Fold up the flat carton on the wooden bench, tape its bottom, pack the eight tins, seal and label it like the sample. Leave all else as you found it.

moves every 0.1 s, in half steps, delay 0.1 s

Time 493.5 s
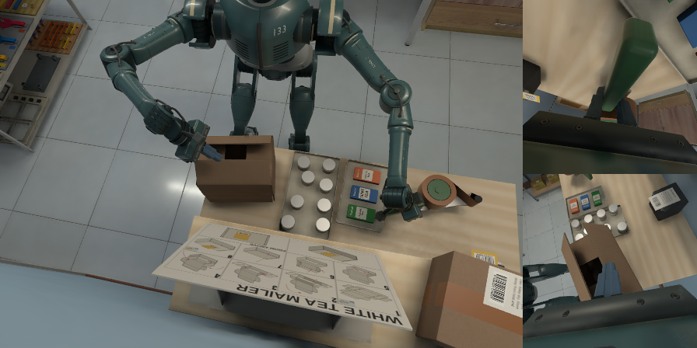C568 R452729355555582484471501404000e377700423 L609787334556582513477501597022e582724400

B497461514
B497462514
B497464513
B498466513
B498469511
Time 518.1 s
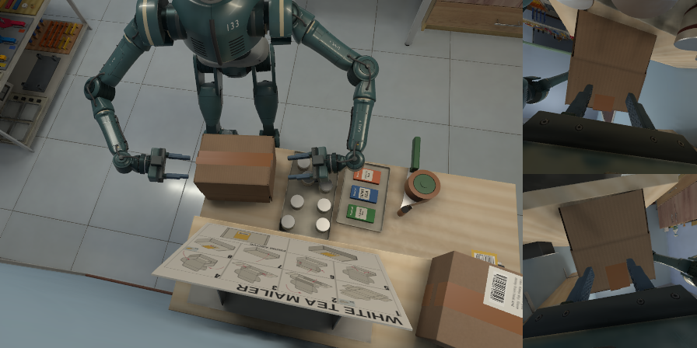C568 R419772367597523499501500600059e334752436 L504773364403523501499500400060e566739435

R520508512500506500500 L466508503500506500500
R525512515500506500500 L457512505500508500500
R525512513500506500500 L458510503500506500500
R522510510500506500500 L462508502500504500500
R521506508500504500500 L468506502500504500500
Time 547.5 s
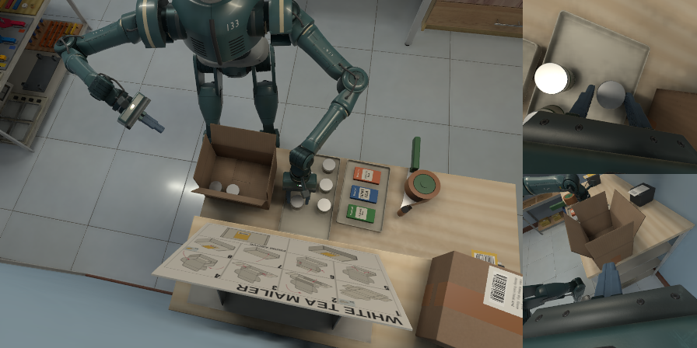C568 R402744388572558462453499412000e315731465 L512799341497593463400500509049e556737422

L500496500
L500468500
L500430500500500500493
L495406503
L488398505500502500500
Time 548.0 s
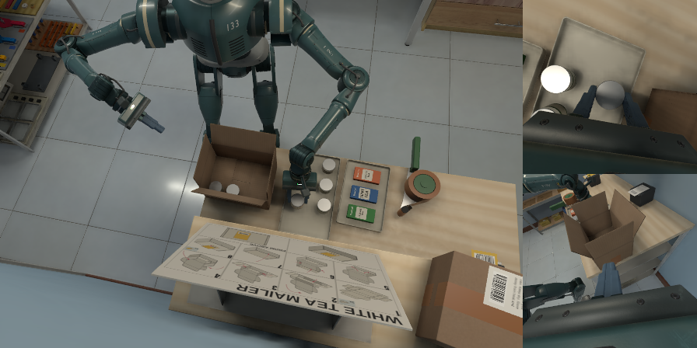C568 R402744388572558462453500412000e315731465 L512792341497593463400500509047e557735422

L478390506500504500504
L468382510
L455380512500504500500
L446382514500504500500e478446475
L435392517500506500500
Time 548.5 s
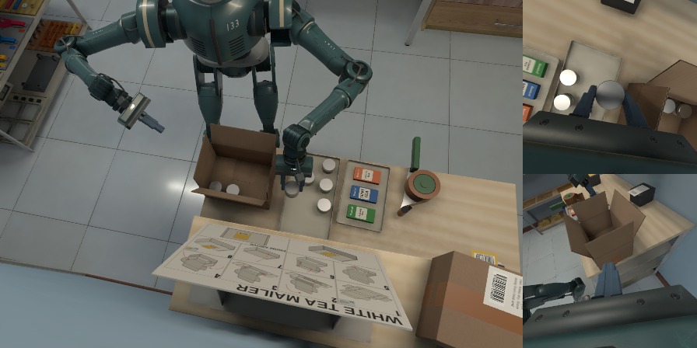C568 R402744388572558462453499412000e315731465 L505763343496593463401500512047e556725419

L424406520501506498500
L406450524500508500500
L395500527500508500500
L402554524500508500500
L418588519500508500500
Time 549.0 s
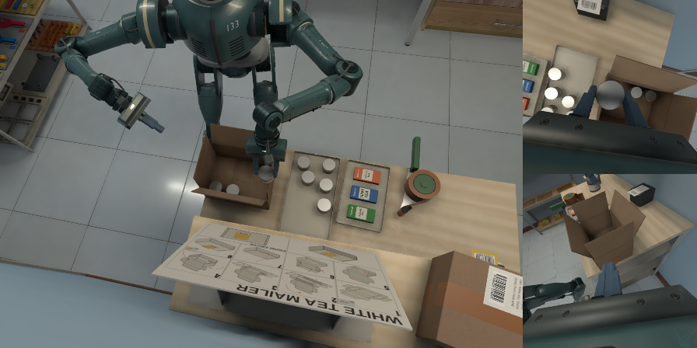C568 R402744388572558462453499412000e315732465 L484746348494593463402500517047e545716411

L436610515502506501500
L449608513500504500500
L469570508
L489526503499502502500
hold
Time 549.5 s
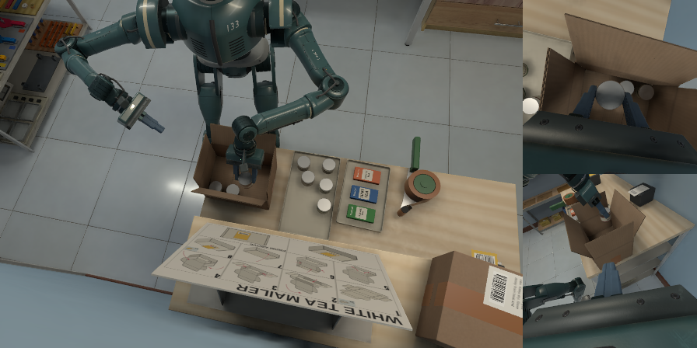C568 R402744388572558462453500412000e315732465 L468769352492593463402501522047e538727407

hold
L504544487
L505586476
L505604476
L503588482
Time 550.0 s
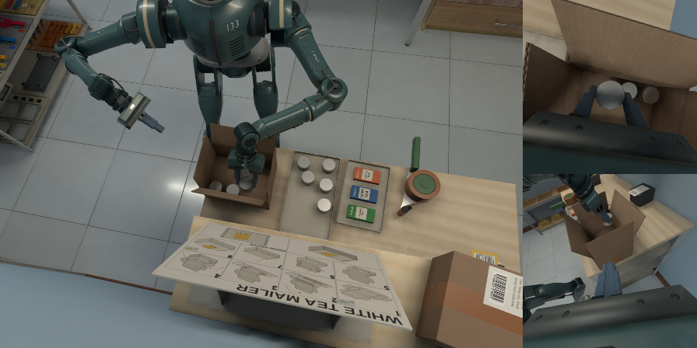C568 R402744388572558462453499412000e315732465 L468778350492593464403500523047e537731407

L500572492
L499560496
L499546498
L500532500500500500511
L500516500
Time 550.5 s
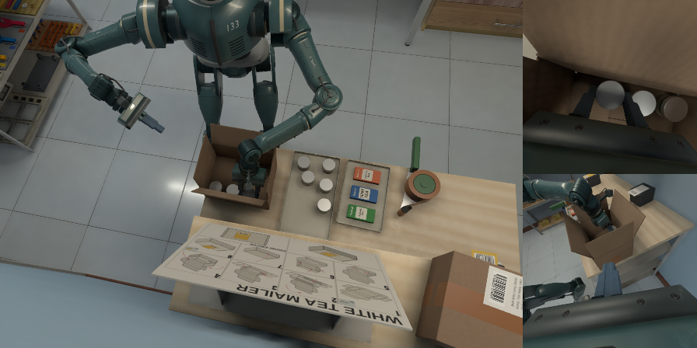C568 R402744388572558462453499412000e315732465 L468797347492593464403500523047e535739408

hold
hold
L500498500
L500484500
L499464502
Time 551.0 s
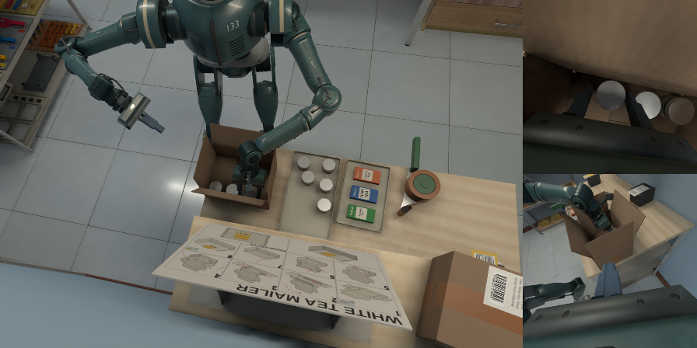C568 R402744388572558462453499412000e315732465 L468798347492593464403500523058e535740408

L497436510
L495412517
L496394522500498500500e512446495
L500386521502494501505
L511378511504488499500
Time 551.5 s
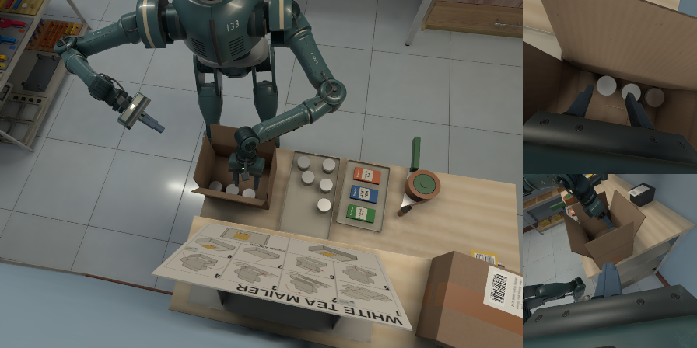C568 R402744388572558462453500412000e315732465 L468778351492593463402500522058e537732407

L522376502506482500500
L537374494506478502500
L555380490506476502500
L575392484506472500500
L591408480508470500500
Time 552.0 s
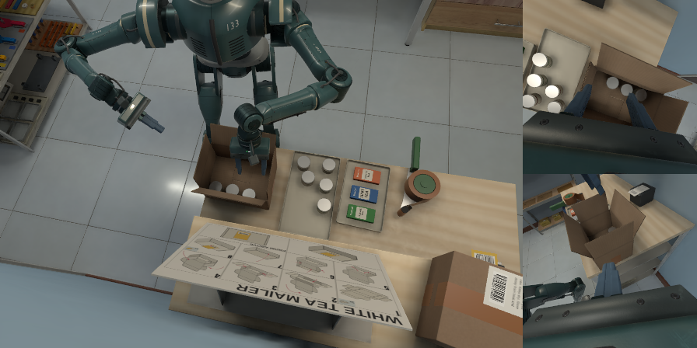C568 R402744388572558462453499412000e315731465 L477746350497594467400498504063e538717407

L609434474508468502500
L622462472508466502500
L627498471508466502500
L622530472508466502500
L613562474508468500500
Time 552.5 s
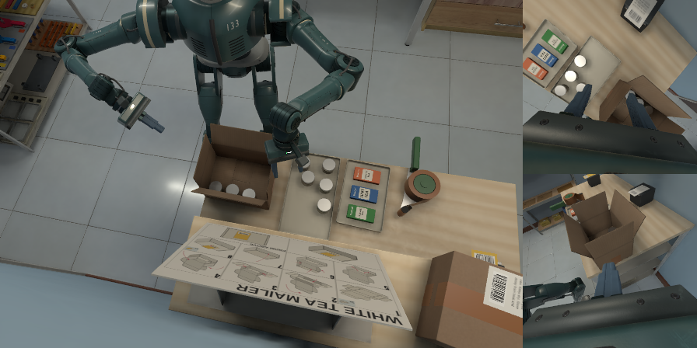C568 R402744388572558462453499412000e315731465 L507736343504597474403497474063e546710412

L602584477506470500500
L582602481506474502500
L569614484506476502500
L551624487506478502500
L540628490504478501500
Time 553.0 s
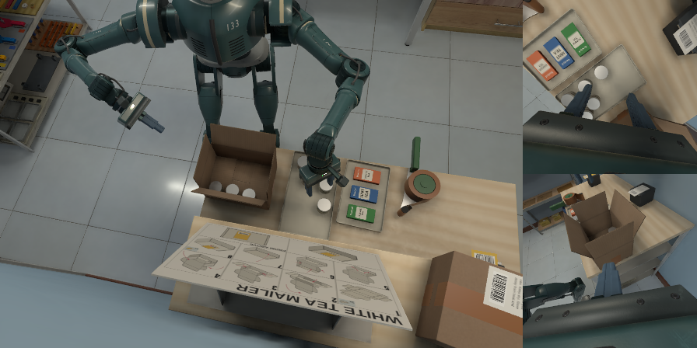C568 R402744388572558462453499412000e315731465 L530760339509598482413499451063e553719416

L529632494504480501500
L520624495502482501500
L509580496502490501500
L502528499500496500500
hold
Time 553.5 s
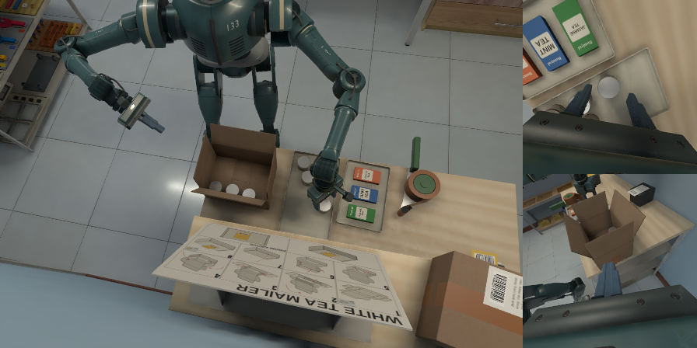C568 R402744388572558462453499412000e315731465 L535788338510599487420500440063e552731417

hold
L502528499500490500500
L505556497500482500500
L504562499500486500500
L500546500500494500479
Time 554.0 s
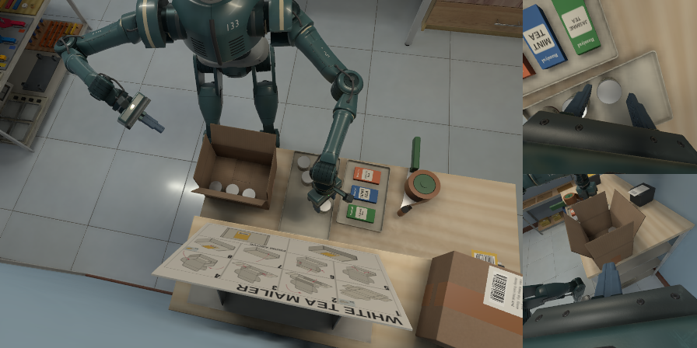C568 R402744388572558462453499412000e315731465 L536795338512598487425500433063e551733416

L500526500
hold
L500498500
L500488500
L500458500
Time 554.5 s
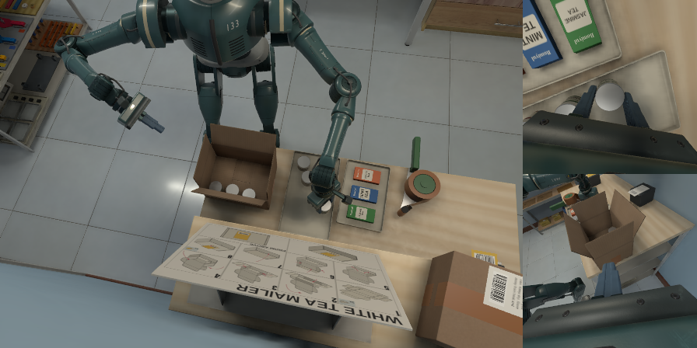C568 R402744388572558462453499412000e315731465 L536799338512598487426500433047e550736416

L498424501500502500492
L488402505500506500500
L474398509500510500500
L454394516500516500500
L438392522502520499500
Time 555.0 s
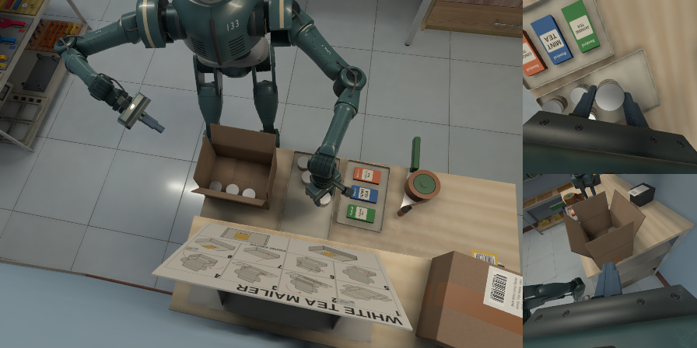C568 R402744388572558462453499412000e315731465 L532778339511598486423500436047e552729416

L424394526502524499500
L417400529500528500500e487456486
L410410533500530500500e480458484
L401420535500532500500e474460482
L390436538502534501500e461470475
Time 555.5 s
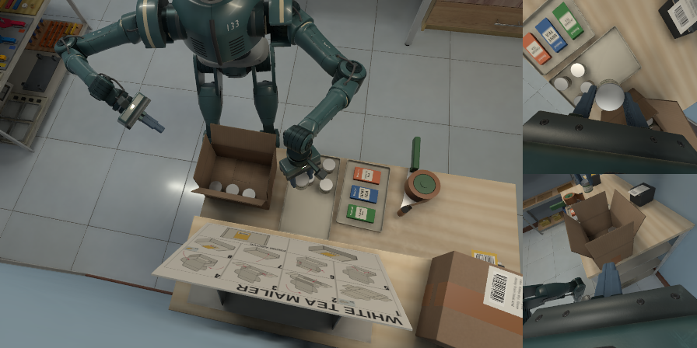C568 R402744388572558462453499412000e315732465 L511752346508598484410500456047e550718414

L385452540502536501500e462464479
L380480541500538500500e458472478
L378502541500538500500
L378528541502538501500
L383548540502536501500
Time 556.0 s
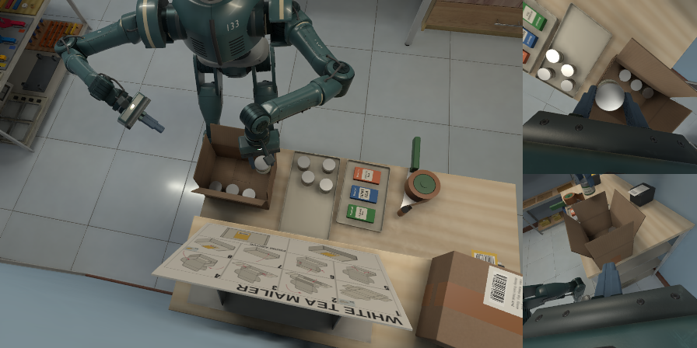C568 R402744388572558462453499412000e315732465 L481745356503598483401500488047e539711408

L392568536500534500500
L402582533500532500500
L409592528500530500500
L420592527499528502500
L451560518499518502500
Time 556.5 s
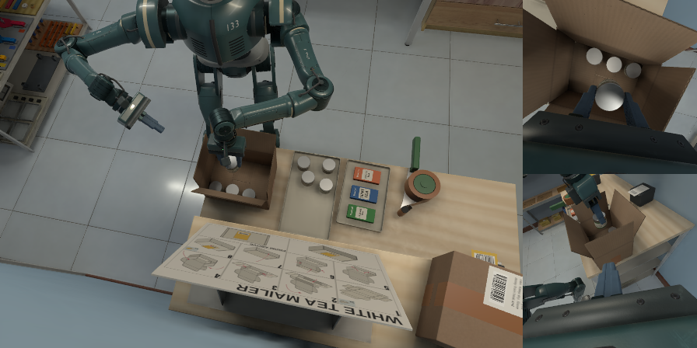C568 R402744388572558462453499412000e315732465 L454765365498599483401501517047e525719402

L483522508
hold
hold
L494544500
L486588504
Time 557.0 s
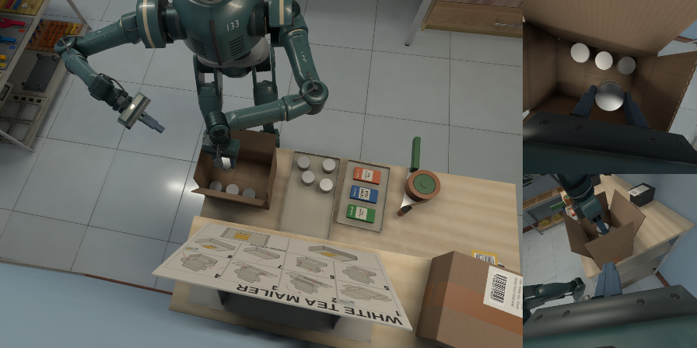C568 R402744388572558462453499412000e315732465 L450770366496598483403500522047e522723401

L488604505
L493586502
L498570501
L498558501
L500544500
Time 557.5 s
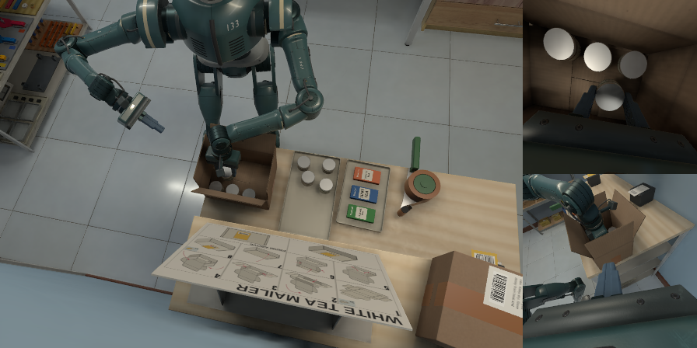C568 R402744388572558462453499412000e315732465 L448793367496599483403500522047e520734402

L500530500500500500510
L500514500
hold
L500502500
L500498500
L500484500
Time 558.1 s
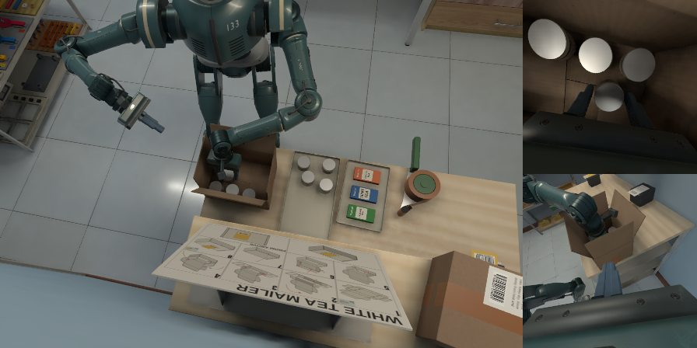C568 R402744388572558462453499412000e315732465 L448799367496599483403500522057e520737403

L500462500
L504432499
L511408499
L521394498500498500500
L535392495500494500505
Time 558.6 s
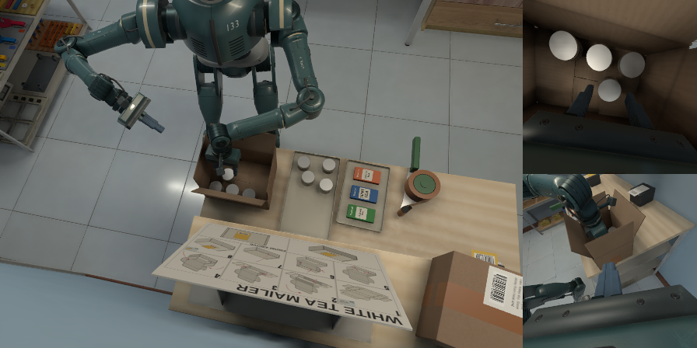C568 R402744388572558462453499412000e315732465 L449786367496598483403500522057e521731402

L556394493500488500500
L577400491501482498500
L594408489501476498500
L603418487502474501500
L614434484502474501500
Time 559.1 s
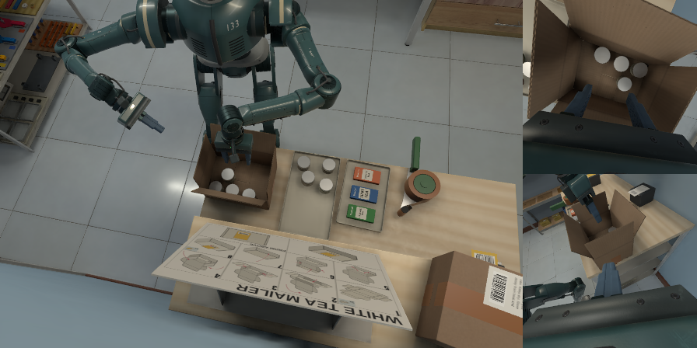C568 R402744388572558462453500412000e315732465 L465759365499598482400500510062e533719404

L623452485500472500500
L627476484500470500500
L629500484500470500500
L628528482500472500500
L621550482500472500500e560514552
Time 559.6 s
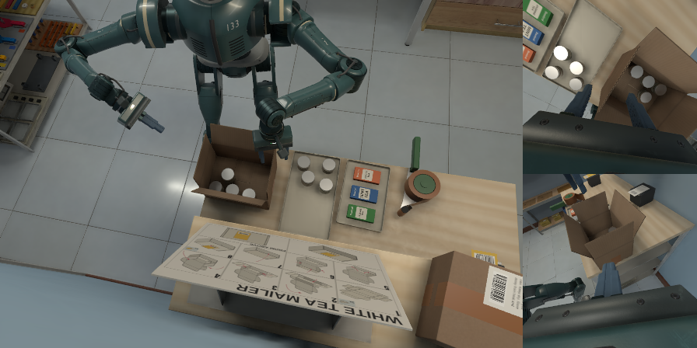C568 R402744388572558462453499412000e315732465 L496749361502598483401500484062e551715415

L613570484500474500500e551520548
L604582485500476500500
L595596487500478500500
L585602486500478500500
L578608489500480500500
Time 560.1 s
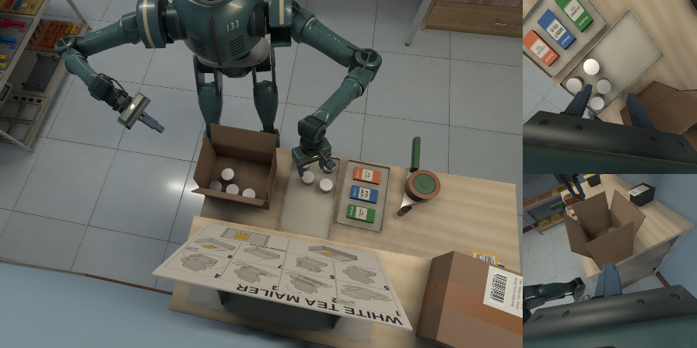C568 R402744388572558462453499412000e315732465 L525768357506599484407500463062e564722427

L567604490501482498500
L543568495
L515526498498496499500
hold
hold
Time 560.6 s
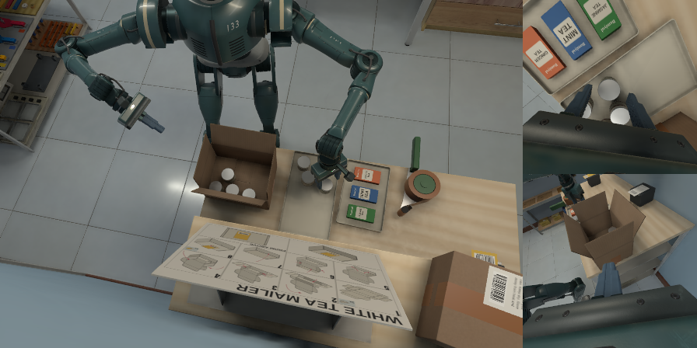C568 R402744388572558462453499412000e315732465 L539788356508599485412500452062e567728431

hold
hold
L497528503
L494556507
L496562507
L498546501500500500480
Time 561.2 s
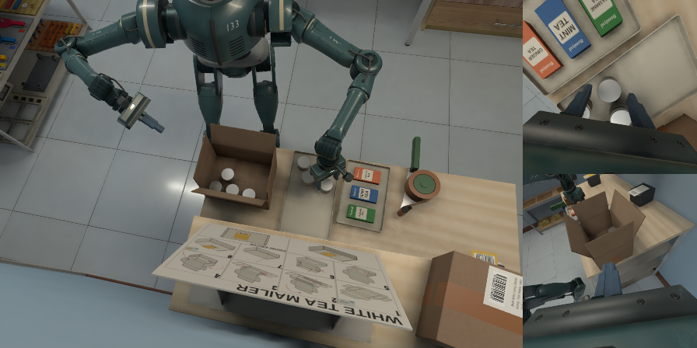C568 R402744388572558462453499412000e315732465 L538793356509598485412500452062e566730431

L498526499
L500510500
hold
hold
hold
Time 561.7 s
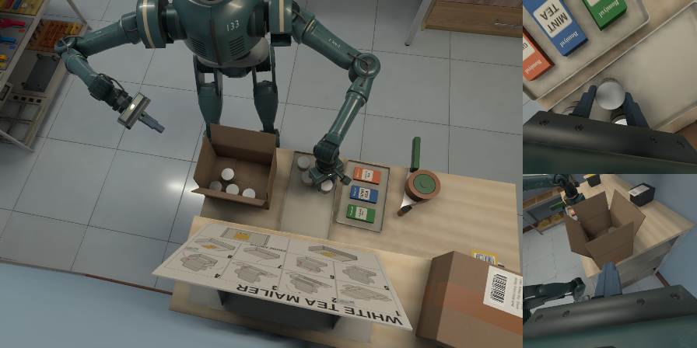C568 R402744388572558462453499412000e315732465 L538799357509598485412500452047e566733431

L500500500500500500492
L500496500
L500486500
L500454500
L498422501
L487400503500504500500
L474394503500508500500e498462491
